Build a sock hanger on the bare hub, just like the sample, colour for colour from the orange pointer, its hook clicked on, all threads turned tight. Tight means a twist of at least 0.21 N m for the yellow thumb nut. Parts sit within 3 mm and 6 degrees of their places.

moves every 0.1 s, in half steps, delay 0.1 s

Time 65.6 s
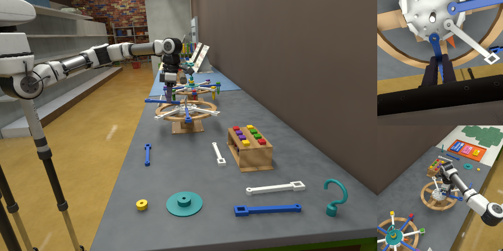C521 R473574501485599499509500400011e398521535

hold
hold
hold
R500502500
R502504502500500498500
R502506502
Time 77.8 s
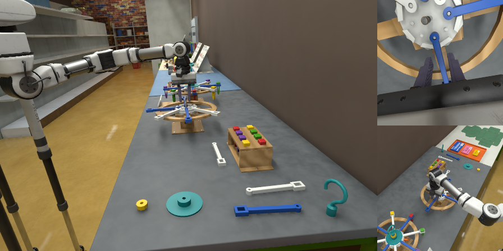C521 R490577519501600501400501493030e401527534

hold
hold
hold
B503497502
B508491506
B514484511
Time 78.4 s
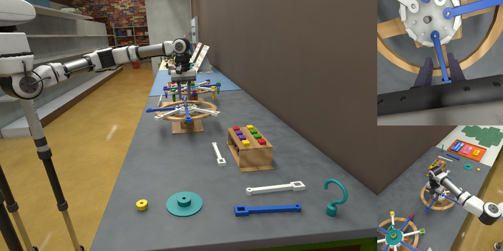C521 R490575520501600501400501493030e401525533

B519478515
B524472519
R500500500 B528467523
B532464526
B535462527
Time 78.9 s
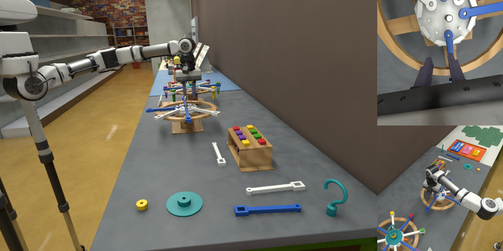C521 R497575519501600501401501487030e407525528

B537460528
B537459529
B536459529
B535461527
B533463526
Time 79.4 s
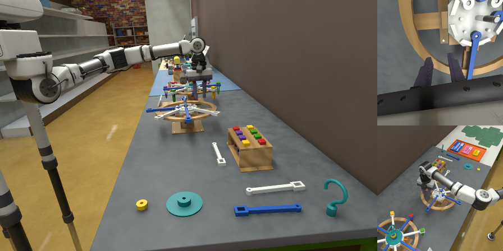C521 R509575519501600501403501477030e419525519

B530467523
B525471520
B520476517
B515482513
B510488508
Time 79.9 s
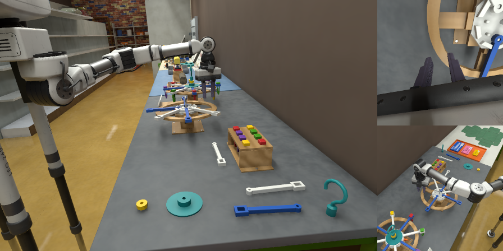C521 R518575520500600501405501469030e429525512

B505495503
hold
hold
hold
hold
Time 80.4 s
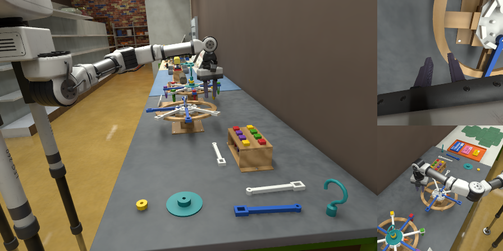C521 R520575520500600501405501468030e431525511

R501500485500486500500
R500498468500468500500
R500498443500442500500
R501498422500420500500
R500498407500404500500
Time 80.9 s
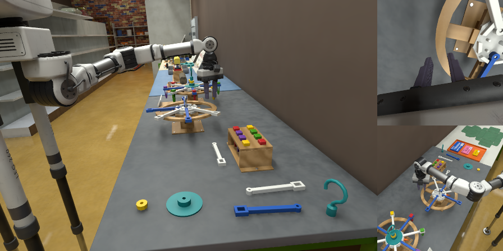C521 R520575514500600501415501447030e430525511

R500498401500398500500
R500498399500396500500
R501500401500396500500
R502500399500396500500
R500500399500396500500
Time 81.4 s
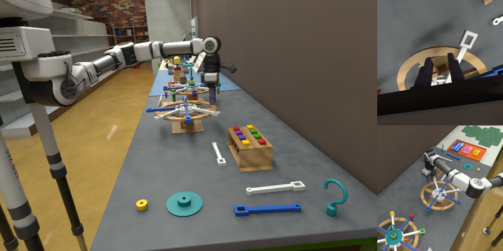C521 R520575488500600501489501401030e432520509

R500500399501394498500
R500502399501394498500
R500508399498396499500
R500514399498396499500
R500518401501398498500
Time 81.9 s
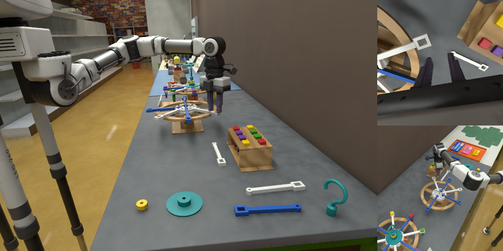C521 R519576461500600500575500434030e440514504

R500522405501404498500
R499534426500422500500
R501548448498444499500
R501558473498470499500
R501562490500488500500
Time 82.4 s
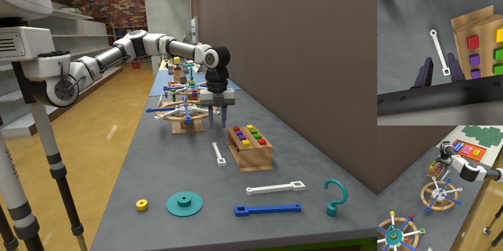C521 R519584440500600500600500504030e449511496

R501550498
R500532500
R498516499
hold
hold
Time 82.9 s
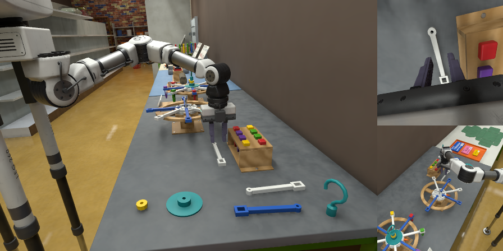C521 R519595439500600500600500509030e452516495

hold
R499504502
R496510505500502500500
R494520506
R494526506
R494530504500502500500
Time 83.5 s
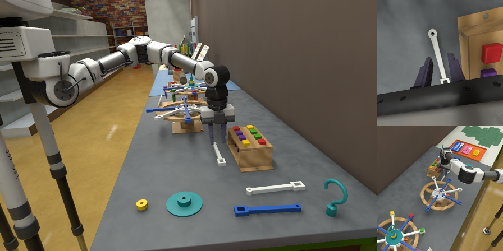C521 R518597440500600500600500508030e452517496

R497530503
R499522502
R499514502
hold
hold
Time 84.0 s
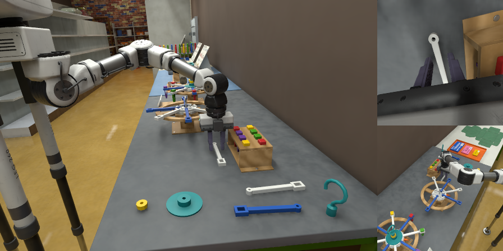C521 R517603440500600500600500507030e452520497

R500500500501500498470
hold
R500500500500500500500
hold
hold
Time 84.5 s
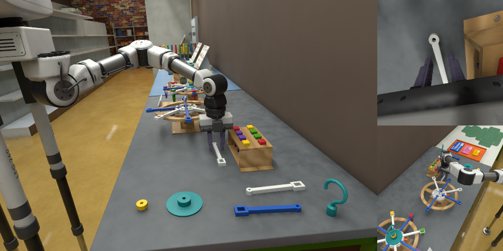C521 R517604441501600500600499507024e452520497

hold
hold
hold
R500488500
R500472500
R500440500e489478503
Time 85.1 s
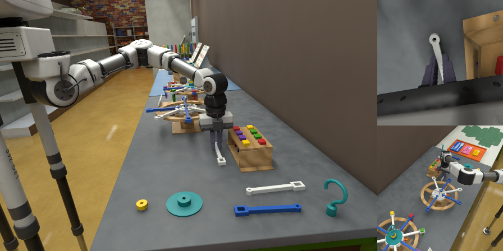C521 R517602440500600500600500507011e452519497

R497414501500502500500
R492398512497510501500
R485396527497524501500
R471412556497552501500
R457432578496576501500
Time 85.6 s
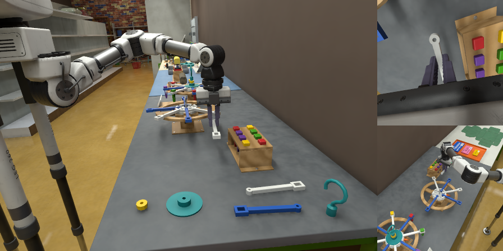C521 R515579444501600499600499494011e445510498

R447450596495592503500
R442460605494598504500
R441466607496602507500e423526542
R440468609497604508500e429530535
R440468609497604508500
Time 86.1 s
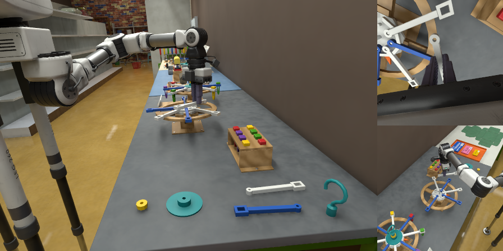C521 R501566470496600496561499420011e424512511

R440470611499602508500
R440476611499602508500e435488510
R442482609502602507500e433476505
R446490604502598507500e435470499
R451504595502590507500e441488501
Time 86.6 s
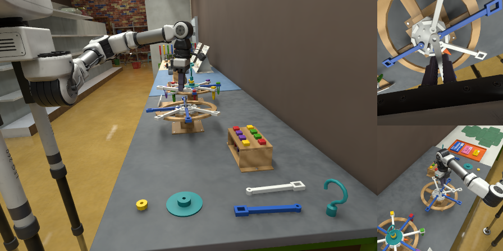C521 R486560499489599503472500404011e406513515

R464524570503566505500
R479544544503542503500
R491560520502520501500
R497562508
R500550500
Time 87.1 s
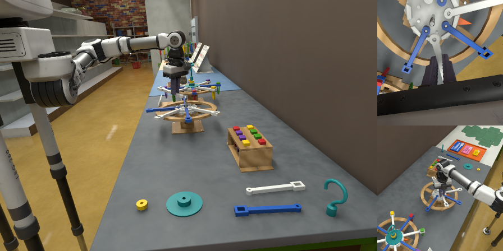C521 R479570512489599509434500425011e396516517

R501532498500500500500
R501516498
hold
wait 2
R499500502
R497502503
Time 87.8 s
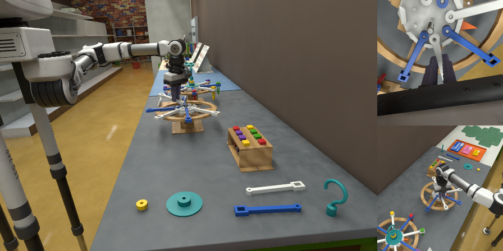C521 R479576512489599509434500425011e396519518

R495504503
R493506502
R494508500501500498500
R497508501
R499510502497500497500
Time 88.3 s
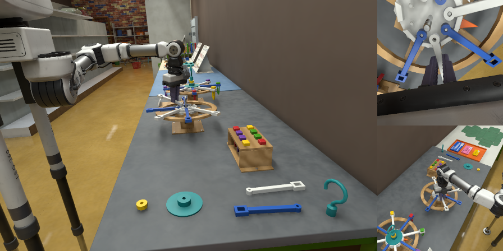C521 R478577513490599510434501425011e394520518

R500510500494500494500
R500510500492500491500
R499510502491502489500
R499510502491502489500
R500510500491500490500
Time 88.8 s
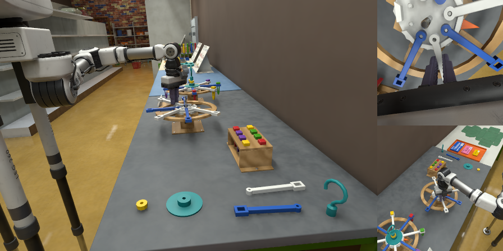C521 R478580513497600503434501425011e390524518

R500510500494500494500
R500510500497500497500
hold
R500504500
hold
hold
R500500500
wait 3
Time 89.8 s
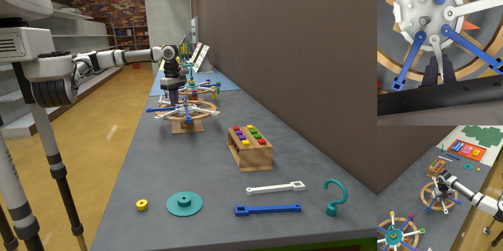C521 R478581513501600500434500425011e387527519

R500500500500500500519
hold
hold
hold
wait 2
R500496500
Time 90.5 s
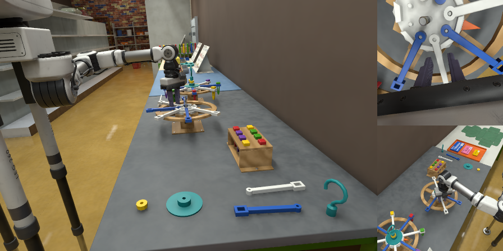C521 R478581513501600499434500425030e387527519

R500488500
R502470494
R509446480500498500500
R518430458500494500500
R531430432500490500500
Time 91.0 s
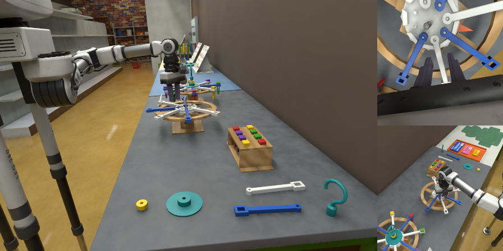C521 R479573510501600500435500424030e388524518

R543444411500488500500
R550468394500486500500
R553492387500484500500
R554508383500484500500
R556516382500484500500
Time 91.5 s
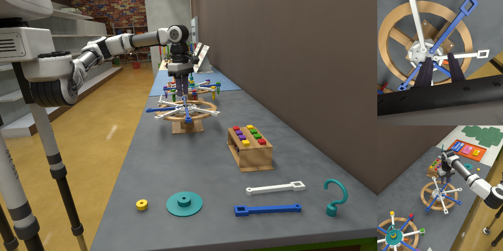C521 R490564485501600500445501417030e404514516

R557520380498484499500
R557520380498484499500
R555520381500484500500
R555520381501484498500
R555522381501484498500
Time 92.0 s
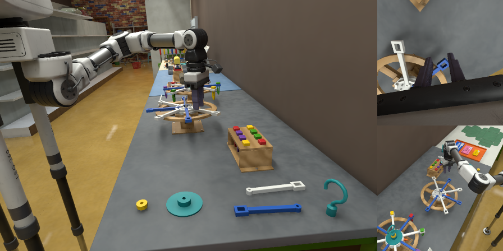C521 R505569453500600501458501409030e430511508

R555522381498484499500
R556520382498484499500
R555520381498484499500
R555520381500484500500
R555522381500484500500
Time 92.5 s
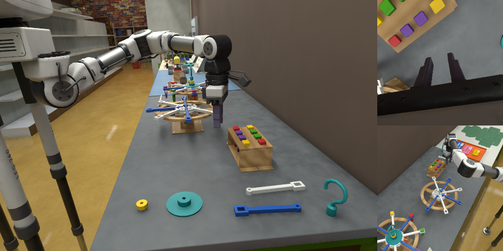C521 R519574422500600500472500404030e456511490

R555522381501484498500
R554526383501484498500
R553532387499484497500
R552542389498484499500
R551550391500484500500
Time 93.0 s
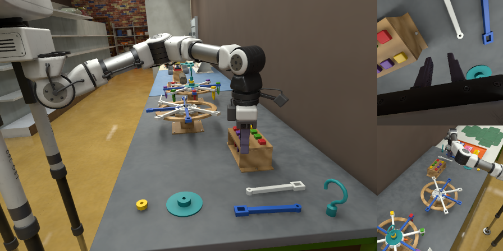C521 R533581391500600501486501401030e475515463

R549552392500486500500
R548550396501486498500
R543546411501488498500
R532534437499490497500
R520522465
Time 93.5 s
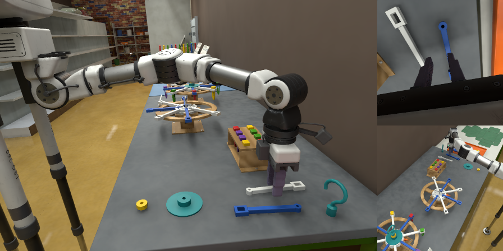C521 R545594364499600501499501400030e484526431

R511508487
R503502497500500500500
hold
hold
R499510502
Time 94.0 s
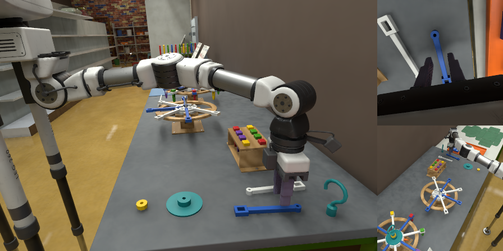C521 R547595361500600500501500400030e484529425

R499518502
R499530502
R499536502
R499532502
R499522502
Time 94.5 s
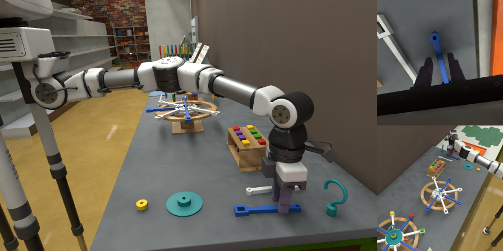C521 R546602361500600500501500400030e484532425

R500512500
hold
hold
R500498500498500499470
hold
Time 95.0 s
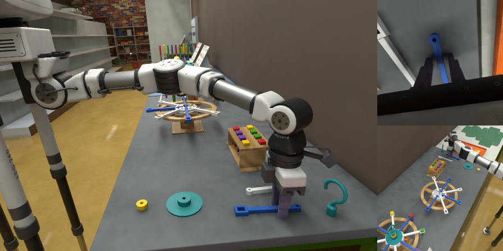C521 R546604361500600500500500400030e484533425

hold
hold
hold
hold
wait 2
R499492502500502500500
